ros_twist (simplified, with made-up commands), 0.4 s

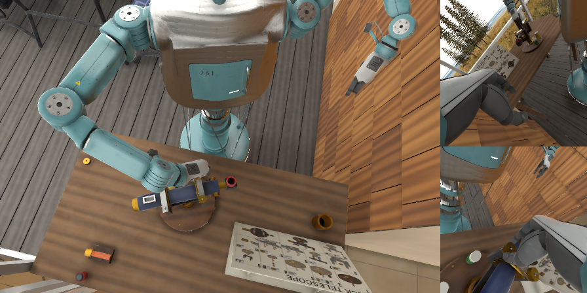R 417 -103 232, 0 -1 -100, -27 96 -1, 11, tips 14 28 124, 15 64 126, 6 44 71. L 171 460 305, 0 0 -100, -77 64 0, 33, tips 15 -14 124, 15 -80 125, 6 -44 74. Base. Camera 646 -72 1122, -34 6 -94, 10 99 2

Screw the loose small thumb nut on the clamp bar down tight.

right_twist: {linear: {x: -0.001, y: 0.001, z: -0.002}, angular: {x: 0.00, y: -0.01, z: -1.20}}
right_gripper: {position: 0.000}
right_thumb: {thumb_x: 0.000, thumb_y: 0.000, thumb_z: 0.000}
right_index: {index_x: 0.000, index_y: 0.000, index_z: 0.000}
right_middle: {middle_x: 0.000, middle_y: 0.000, middle_z: -0.007}
left_twist: {linear: {x: 0.000, y: 0.000, z: 0.000}, angular: {x: 0.00, y: 0.00, z: 0.00}}
left_gripper: {position: 0.033}
left_thumb: {thumb_x: 0.000, thumb_y: 0.000, thumb_z: 0.000}
left_index: {index_x: 0.000, index_y: 0.000, index_z: 0.000}
left_middle: {middle_x: 0.000, middle_y: 0.000, middle_z: 0.000}
cmd_vel: {linear: {x: 0.000, y: 0.000}, angular: {z: 0.000}}
